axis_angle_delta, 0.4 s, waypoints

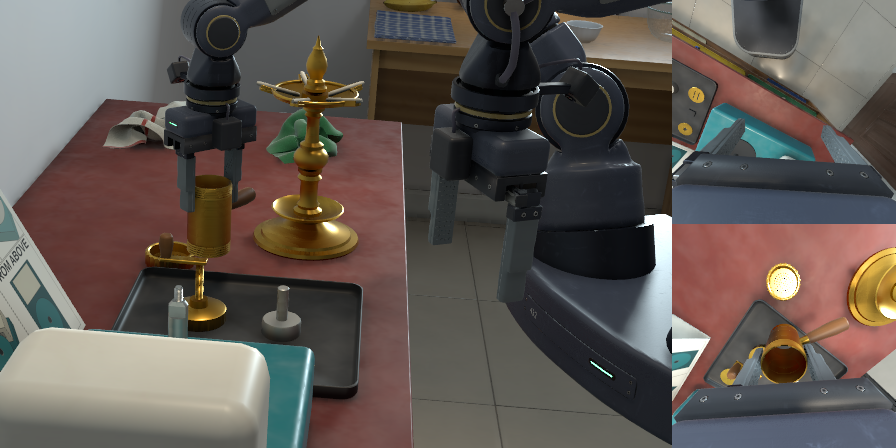R 479 -394 135, 0 0 -100, -95 -30 0, 57. L 417 156 281, 0 0 -100, 0 100 0, 110. Base. Camera 892 903 656, -39 -84 -37, -92 39 7

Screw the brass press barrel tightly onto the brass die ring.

right position: -1.8 -6.8 -0.3; rotation: 0.00 0.00 1.00 47.7; gripper: 4.7
left position: 0.0 0.0 0.0
base: 0.0 0.0 0.0
